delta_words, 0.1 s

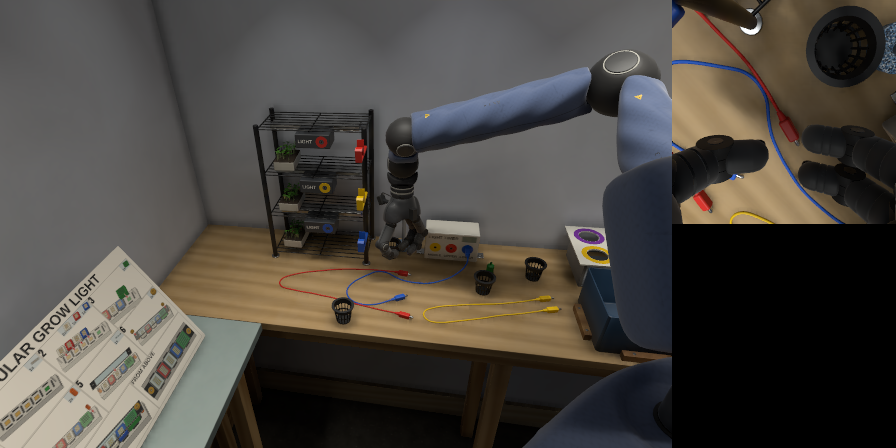R 140 750 977, -1 99 -11, 80 7 60, 22, tips 0 -23 159, 15 22 160, -15 22 160. Base. Camera 820, -3 55 84, 100 5 0

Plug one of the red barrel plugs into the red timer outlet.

R left 1 down 23 away 2 ccw 3 open 1t500499500i500500500m500500500 B500500500
